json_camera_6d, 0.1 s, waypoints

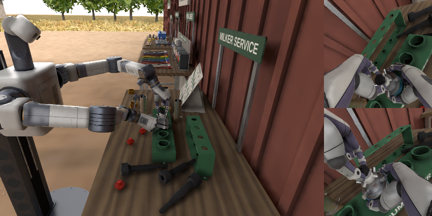R -1 80 1127, 65 17 74, 67 33 -67, 65, tips 16 7 124, 24 87 125, 7 88 125, -10 43 56, -22 42 51. L 3 13 1097, -3 90 44, -90 -21 39, 13, tips 16 -27 124, 16 -66 125, 7 -44 64, -10 -41 57, -22 -41 52. Base. Camera 641, 1 -90 -43
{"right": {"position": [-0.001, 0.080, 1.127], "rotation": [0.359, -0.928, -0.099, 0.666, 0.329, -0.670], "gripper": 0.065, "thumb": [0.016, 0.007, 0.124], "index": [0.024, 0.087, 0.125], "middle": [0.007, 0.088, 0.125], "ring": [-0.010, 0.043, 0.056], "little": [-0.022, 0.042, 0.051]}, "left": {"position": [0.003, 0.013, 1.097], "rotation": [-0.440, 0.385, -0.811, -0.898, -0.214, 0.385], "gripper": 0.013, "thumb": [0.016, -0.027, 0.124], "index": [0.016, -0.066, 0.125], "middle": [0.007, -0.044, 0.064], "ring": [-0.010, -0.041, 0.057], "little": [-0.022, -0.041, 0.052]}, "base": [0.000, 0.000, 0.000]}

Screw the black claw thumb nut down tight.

{"right": {"position": [-0.002, 0.082, 1.128], "rotation": [0.369, -0.925, -0.089, 0.669, 0.330, -0.666], "gripper": 0.051, "thumb": [0.016, 0.038, 0.120], "index": [0.023, 0.073, 0.124], "middle": [0.006, 0.072, 0.122], "ring": [-0.011, 0.043, 0.056], "little": [-0.021, 0.041, 0.051]}, "left": {"position": [0.003, 0.013, 1.098], "rotation": [-0.857, 0.213, -0.469, -0.515, -0.380, 0.768], "gripper": 0.001, "thumb": [0.015, -0.040, 0.121], "index": [0.017, -0.052, 0.122], "middle": [0.007, -0.045, 0.063], "ring": [-0.010, -0.041, 0.057], "little": [-0.021, -0.042, 0.051]}, "base": [0.000, 0.000, -0.001]}
